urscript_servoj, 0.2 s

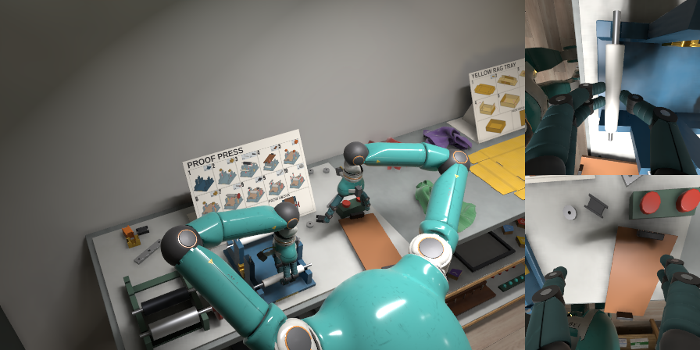R joints 122 90 -72 122 -68 96 -21, 418 -254 117, 1 0 -100, -14 -99 0, 126, tips 0 -75 146, 12 74 147, -12 74 146. L joints 145 57 -91 127 -64 75 87, 346 53 87, 0 1 -100, 99 -14 0, 16, tips 0 17 145, 12 -16 146, -12 -16 146. Torso joints 372. Base. Camera -364 603 1177, 65 -44 -63, -56 -83 0
servoj([2.1328, 1.5728, -1.2515, 2.1272, -1.1936, 1.6679, -0.3655]) # right
rq_move(0) # right
set_thumb([0.000, -0.075, 0.146]) # right
set_index([0.012, 0.074, 0.147]) # right
set_middle([-0.012, 0.074, 0.146]) # right
servoj([2.5323, 0.9990, -1.5955, 2.2202, -1.1133, 1.3159, 1.5218]) # left
rq_move(222) # left
set_thumb([0.000, 0.017, 0.145]) # left
set_index([0.012, -0.016, 0.146]) # left
set_middle([-0.012, -0.016, 0.146]) # left
set_torso([0.372])
set_base([0.000, 0.000, 0.0000])

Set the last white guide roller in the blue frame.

set_middle([-0.012, 0.074, 0.147]) # right
servoj([2.5083, 0.9906, -1.6114, 2.2366, -1.1528, 1.2932, 1.5399]) # left
rq_move(250) # left
set_thumb([0.000, 0.015, 0.144]) # left
set_index([0.012, -0.015, 0.146]) # left
set_middle([-0.012, -0.014, 0.146]) # left
